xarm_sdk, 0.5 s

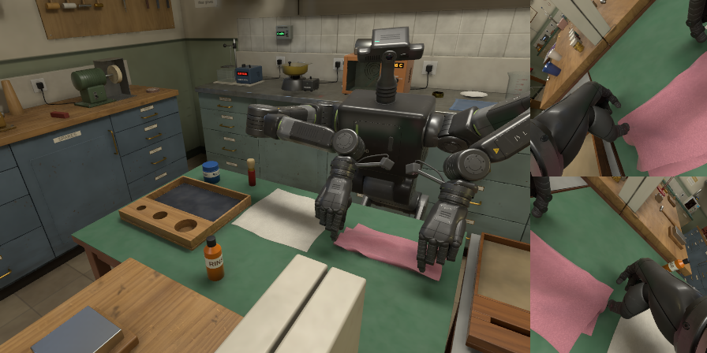R 526 43 44, -1 0 -100, 100 8 -1, 22, tips 15 21 124, 15 73 125, 6 43 74, -10 40 66, -21 39 60. L 532 256 45, 0 0 -100, -99 12 0, 22, tips 15 -21 124, 15 -73 125, 7 -44 74, -10 -41 66, -22 -39 60. Base. Camera 1198 301 556, -73 -52 -45, -56 83 -5
right.set_servo_cartesian([526.3, 42.9, 43.9, -179.3, 0.0, 94.8])
right.set_gripper_position(198)
right.move_thumb(15.0, 21.0, 124.1)
right.move_index(15.5, 73.3, 125.5)
right.move_middle(6.1, 43.4, 74.4)
right.move_ring(-9.7, 40.1, 65.8)
right.move_little(-21.4, 38.6, 59.8)
left.set_servo_cartesian([531.6, 255.6, 45.1, 179.8, 0.1, -96.9])
left.set_gripper_position(193)
left.move_thumb(15.1, -21.5, 124.2)
left.move_index(15.5, -72.6, 125.4)
left.move_middle(6.6, -43.9, 74.2)
left.move_ring(-10.1, -40.6, 66.0)
left.move_little(-21.5, -38.7, 59.9)
base.move(0.0, 0.0, 0.0)

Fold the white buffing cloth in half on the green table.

right.set_servo_cartesian([477.0, -54.8, 82.8, -179.4, -0.1, 94.8])
right.set_gripper_position(336)
right.move_thumb(15.0, 10.0, 124.1)
right.move_index(14.7, 82.8, 125.4)
right.move_middle(6.0, 43.3, 74.5)
right.move_ring(-9.7, 40.0, 65.8)
right.move_little(-20.7, 39.3, 59.3)
left.set_servo_cartesian([481.1, 160.6, 82.3, 179.7, 0.1, -96.9])
left.set_gripper_position(336)
left.move_thumb(15.2, -10.5, 124.1)
left.move_index(15.5, -83.3, 125.3)
left.move_middle(6.6, -43.8, 73.7)
left.move_ring(-10.2, -40.7, 66.1)
left.move_little(-21.3, -38.7, 60.0)
base.move(-0.1, 0.0, 0.0)
